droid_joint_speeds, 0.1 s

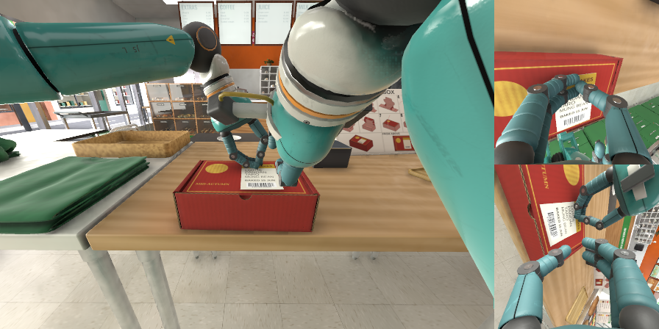R joints 41 9 -40 132 -18 -113 43, 445 -52 149, 82 -3 -57, 57 -2 82, 16, tips 0 -17 145, 12 16 147, -12 16 146. L joints 77 29 -49 73 -99 80 -38, 552 -18 95, 4 -43 -90, -1 -90 43, 0, tips 0 6 145, 12 -4 145, -12 -2 145. Torso joints 477. Base. Head 0 22. Camera 201 0 228, 93 0 -38, 0 -100 0

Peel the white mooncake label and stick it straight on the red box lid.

[-0.66, -0.08, 0.46, 0.51, -0.24, 0.39, -0.76, 0.88, 0.000, 0.000, 0.000, 0.000, 0.000, 0.000, 0.000, 0.000, 0.000, -0.12, 0.09, 0.00, 0.37, 0.02, 0.04, 0.19, 1.00, 0.000, 0.000, 0.000, 0.000, 0.000, 0.000, 0.000, 0.000, 0.000, 0.008, 0.000, 0.000, 0.00, 0.00, 0.00]
